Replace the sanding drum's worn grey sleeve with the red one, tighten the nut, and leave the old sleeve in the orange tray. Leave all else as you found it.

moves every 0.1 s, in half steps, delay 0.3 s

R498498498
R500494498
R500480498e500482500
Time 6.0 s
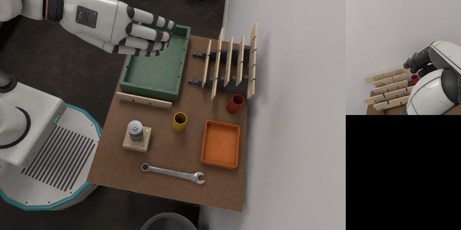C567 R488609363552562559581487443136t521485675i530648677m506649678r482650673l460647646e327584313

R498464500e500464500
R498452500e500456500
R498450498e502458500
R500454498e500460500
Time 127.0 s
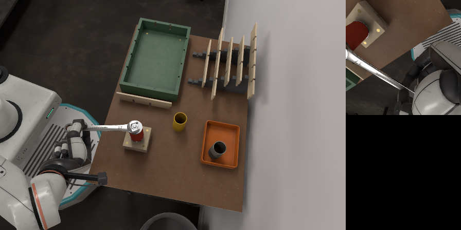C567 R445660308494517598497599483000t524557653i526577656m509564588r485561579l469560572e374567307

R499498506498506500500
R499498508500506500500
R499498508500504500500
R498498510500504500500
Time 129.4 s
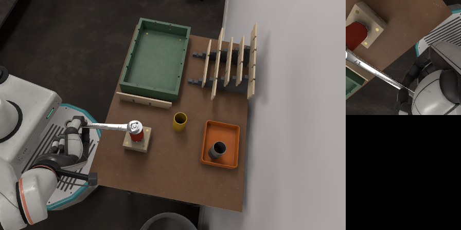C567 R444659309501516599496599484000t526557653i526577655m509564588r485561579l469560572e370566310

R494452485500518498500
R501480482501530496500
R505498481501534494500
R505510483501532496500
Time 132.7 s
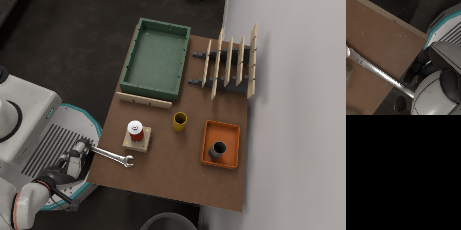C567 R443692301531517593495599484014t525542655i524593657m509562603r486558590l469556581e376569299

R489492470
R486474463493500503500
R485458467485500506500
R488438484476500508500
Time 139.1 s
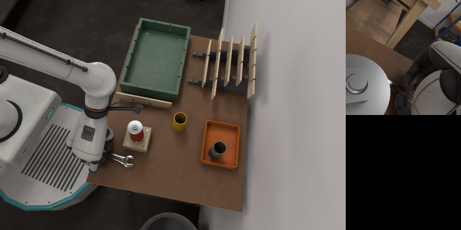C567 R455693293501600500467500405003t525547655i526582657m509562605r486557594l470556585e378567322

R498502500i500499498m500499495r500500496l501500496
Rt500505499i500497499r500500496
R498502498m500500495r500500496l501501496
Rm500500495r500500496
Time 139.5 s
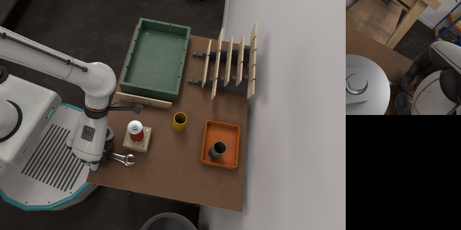C567 R455693293501600500467500406003t524547654i526580656m509562605r486557594l470556585e378567322

Rr500501496l501501497
Rm500500496r500501496l500501497
Rm500501496r500501496l500501497
hold
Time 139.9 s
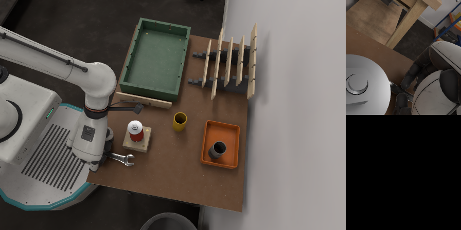C567 R456693293501600500467500405002t524547655i526580656m509562598r486557588l470557579e378567322

R498500500m500501497r500501497l500501498
R498492500
R498476500
R498454498i501496498r499502499
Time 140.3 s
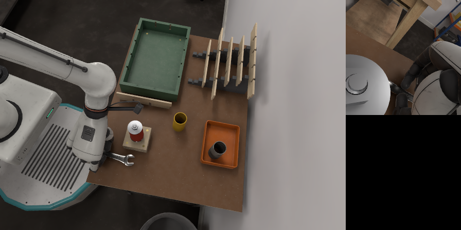C567 R456693293501600500467500405002t524547655i526580656m510562593r486558584l470558576e378567322

R500436498
R500416500
R502402500500498502500
R507398497
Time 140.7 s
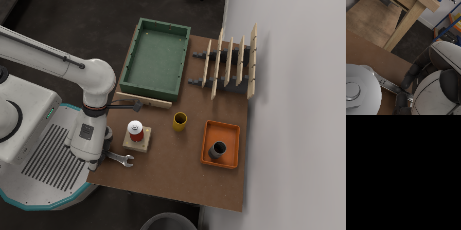C567 R455688292501600500467500405002t524548655i526581657m510563591r486559582l469559574e374566322

R524406492500496502500
R554436482500494502500
R583464473500492502500
R597482467500490500500
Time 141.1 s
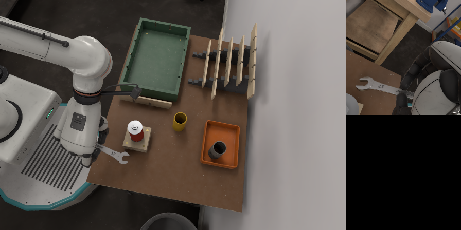C567 R456667292501600500468500405002t524548655i526581657m510563591r486560581l469559574e365565322

R599490468500490498500
R599494468500490498500
R599498468500490498500
R599502468499490496500
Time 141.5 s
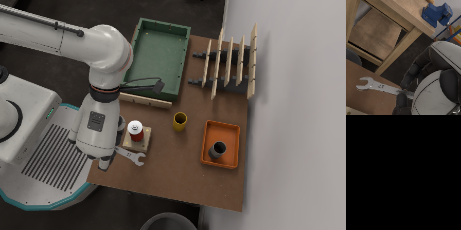C567 R472657287499600500474499403002t524548655i526581657m510563591r486560581l469559574e376566321

R599508468499488496500
R594516469499488496500
R584532471499490496500
R554562480
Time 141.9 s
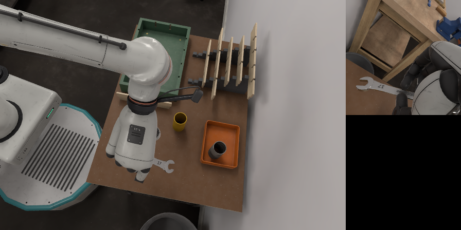C567 R494657281498600500481500402002t524548655i526581657m510563591r486560581l469559574e395573320

R526590490499496496500
R507600497
R500594498
R498578500
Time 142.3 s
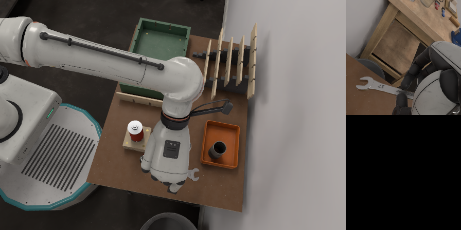C567 R513668275498600500487499401002t524548655i526581657m510563591r486560581l469559574e412584317

R498560502
R498540502500498498500
R498520500
R496506497
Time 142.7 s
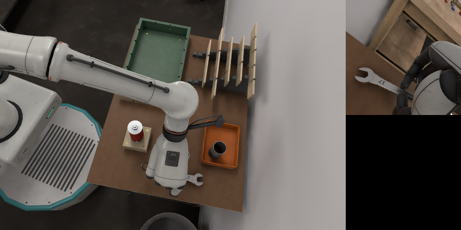C567 R513688275499600499488499401002t524548655i526580657m510563591r486560581l469559574e416587317

hold
hold
R498500500i500498499
Rt500502499i500499500
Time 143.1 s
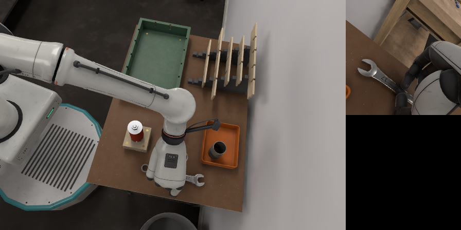C567 R513692275500600499489499401002t524548655i526580656m510563591r486560581l469559574e416588317

Rt500499500i500501500
hold
Rt500498500i500502500
Rt500497500i500503500
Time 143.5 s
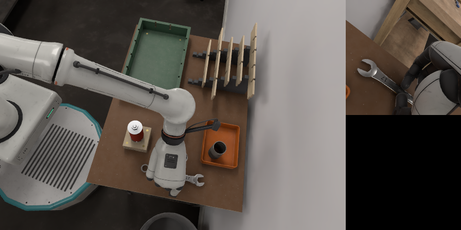C567 R513692275500600499489499401002t524548655i526580656m510563591r486560581l469559574e416588317

Rt500495500i499504500
Rt500495500i499508500m500499506r500497504l501498503
Rt500498499i499507500m499500509r501496505l500498505
Rm499500509r500498509l500499505
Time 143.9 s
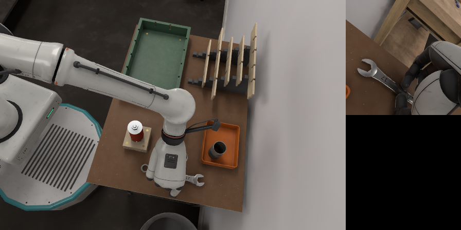C567 R513692275500600500489500401006t524545655i526583656m510563591r486560581l469559574e416588317

Rm499500508l500500504
Rm500500503r500501505l500500504
Rm500500503r500500503
R498484500m500500502r500500503l501500502
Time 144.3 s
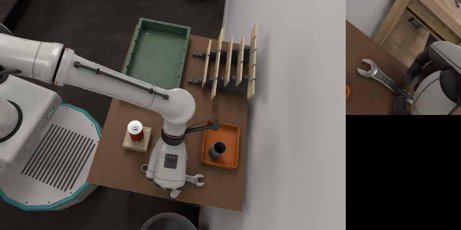C567 R513692275500600500489500401013t524542654i525590656m509562599r486556587l469557579e416588317

R498466500l501499501
R496442501l501499501
R492422501500498498500m500500501
R477410502501494492500l501499501
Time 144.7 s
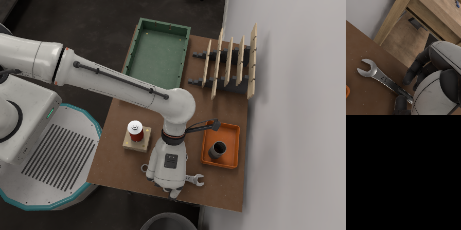C567 R513691275500600500489500401012t524542654i525591656m509562604r486557593l469557583e416587317

R459408505502490486500
R446418507501486480500
R440430508502482478500
R434436509502480476500
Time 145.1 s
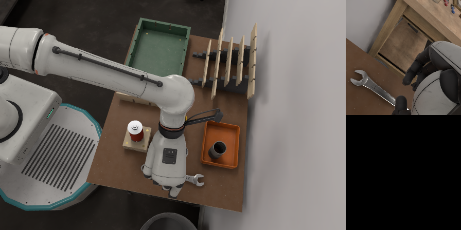C567 R512676275503600500491500400012t524542654i525591656m509561605r486557594l470556584e408581317

R434436509502482476500
R434436507502482476500
R434436507502480476500
R438440508502482478500
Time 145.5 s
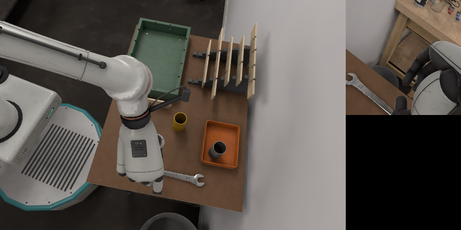C567 R500659278520598503505502400012t524542654i525591656m509561605r486557594l470555584e381568319

R452454506501488484500
R471470505502492490500
R488486502
hold
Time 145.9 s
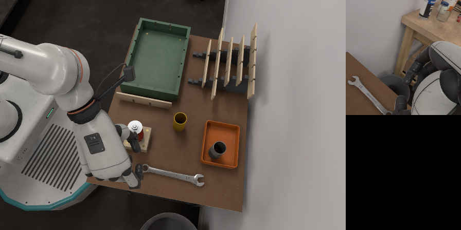C567 R487645280537593508520500402012t524542654i525591656m509561605r486557594l470555584e352564322

R500502498500500500500
hold
hold
hold
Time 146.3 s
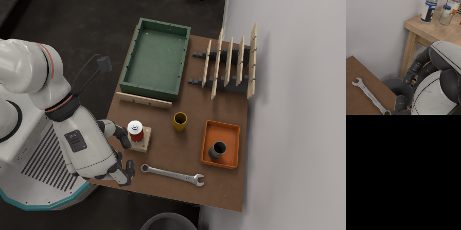C567 R483641280541591510524500403012t524542654i525591656m509561605r486557594l470555584e345565323

hold
hold
hold
hold
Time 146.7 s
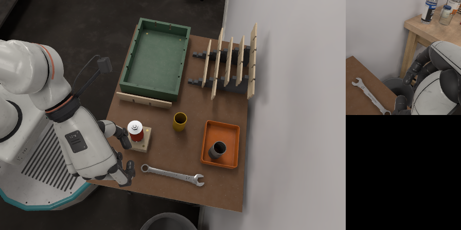C567 R483641280541591510524500403012t524542654i525591656m509561605r486557594l470555584e345565323

hold
hold
hold
hold
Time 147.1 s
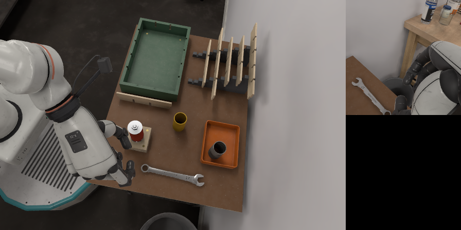C567 R483641280541591510524500403012t524542654i525591656m509561605r486557594l470555584e345565323

done
